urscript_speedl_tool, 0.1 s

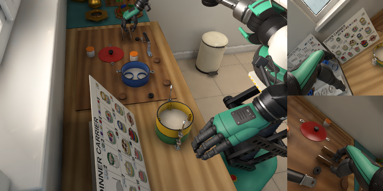R -62 744 1193, 1 100 -2, -99 1 -17, 18, tips 15 30 124, 24 63 126, 6 63 125, -10 40 66, -21 39 59. L 195 487 295, 0 100 0, 98 0 19, 96, tips 15 12 123, 21 -106 124, 4 -106 125, -13 -107 122, -28 -104 102. Base. Camera 802, 2 74 67, 100 -2 0

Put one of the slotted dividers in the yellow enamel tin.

speedl(in_tool([0.007, -0.004, 0.046, 0.00, 0.00, 0.00]), a=5) # right
rq_move(207) # right
set_thumb([0.000, 0.000, 0.000]) # right
set_index([0.000, 0.000, 0.000]) # right
set_middle([0.000, 0.000, 0.000]) # right
set_ring([0.000, 0.000, 0.000]) # right
set_little([0.000, 0.000, 0.000]) # right
speedl(in_tool([0.000, 0.000, 0.000, 0.00, 0.00, 0.00]), a=5) # left
rq_move(0) # left
set_thumb([0.000, 0.000, 0.000]) # left
set_index([0.000, 0.000, 0.000]) # left
set_middle([0.000, 0.000, 0.000]) # left
set_ring([0.000, 0.000, 0.000]) # left
set_little([0.000, 0.000, 0.000]) # left
set_base([0.000, 0.000, 0.00])
